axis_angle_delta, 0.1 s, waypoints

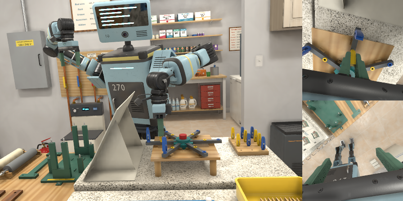R 325 -191 1316, 0 0 -100, 0 -100 0, 110. L 466 433 1029, 1 1 -100, -91 -42 -1, 11. Base. Camera 1293 885 1336, -85 -50 -18, -50 86 -6

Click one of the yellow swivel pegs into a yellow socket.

right position: 0.1 0.0 0.0; rotation: 0.97 -0.01 -0.24 0.2
left position: 0.0 0.0 0.4; rotation: -0.46 0.67 -0.59 0.6; gripper: 0.0
base: 0.0 0.0 0.0
